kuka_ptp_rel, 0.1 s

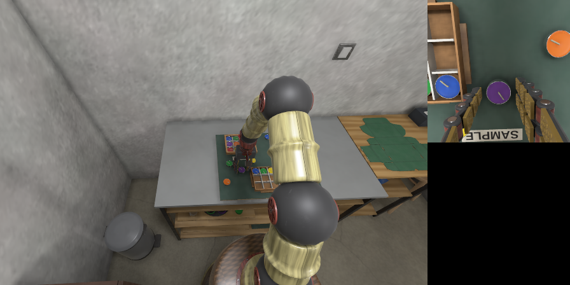R joints 18 24 35 95 0 26 -3, 532 -158 39, 0 0 -100, 27 96 0, 52. Torso joints 236. Base. Camera 51 165 943, 60 -20 -77, -31 -95 0

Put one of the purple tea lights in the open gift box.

GRIP(32.4)
